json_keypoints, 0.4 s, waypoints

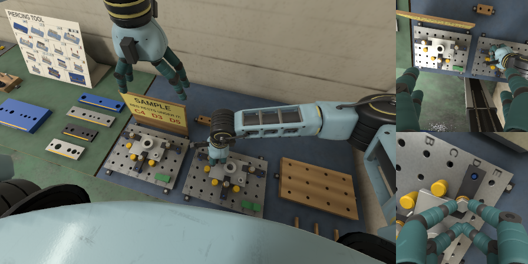R 342 -22 77, 0 0 -100, 97 26 0, 10, tips 18 -12 131, 19 14 131, -19 5 130, -19 -5 130. L 362 143 396, 0 0 -100, 0 -100 0, 112, tips 19 66 131, 19 -66 131, -19 -66 131, -19 66 131. Base. Camera 119 10 653, 48 7 -87, 15 -99 0
{"right": {"points": [342.9, -22.2, 196.9, 327.8, -26.2, 77.0, 357.1, -18.3, 76.8], "thumb": [17.9, -12.3, 130.7], "index": [18.6, 14.3, 130.9], "middle": [-18.6, 5.0, 130.0], "ring": [-18.6, -4.7, 129.8]}, "left": {"points": [362.6, 143.3, 515.9, 362.4, 77.2, 396.1, 362.3, 208.9, 395.8], "thumb": [18.6, 66.1, 131.0], "index": [18.6, -66.1, 131.0], "middle": [-18.6, -66.1, 131.0], "ring": [-18.6, 66.1, 131.0]}, "base": [0.0, 0.0, 0.000]}

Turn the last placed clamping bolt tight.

{"right": {"points": [326.3, -17.9, 196.8, 318.6, -11.3, 76.9, 333.4, -24.7, 76.8], "thumb": [18.2, 10.8, 119.0], "index": [18.6, -19.8, 110.2], "middle": [-18.6, -24.1, 109.6], "ring": [-18.6, 24.0, 109.3]}, "left": {"points": [362.6, 143.5, 515.8, 362.5, 77.6, 395.9, 362.3, 209.3, 395.8]}, "base": [0.1, 0.2, 0.000]}
